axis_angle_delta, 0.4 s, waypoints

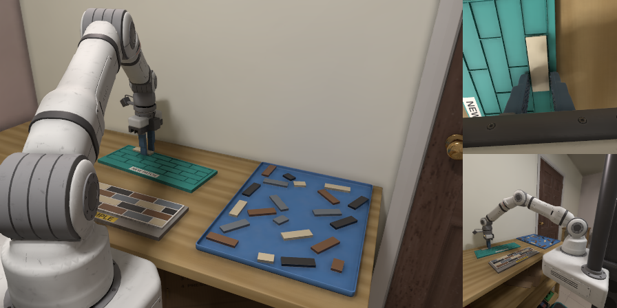R 691 286 27, 0 0 -100, 100 -9 0, 26. Base. Camera -263 -399 549, 84 34 -42, 39 -92 4

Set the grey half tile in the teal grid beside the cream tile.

position: 0.0 0.0 0.8; rotation: -0.28 0.10 -0.95 0.2; gripper: 3.1
base: 0.0 0.0 0.0
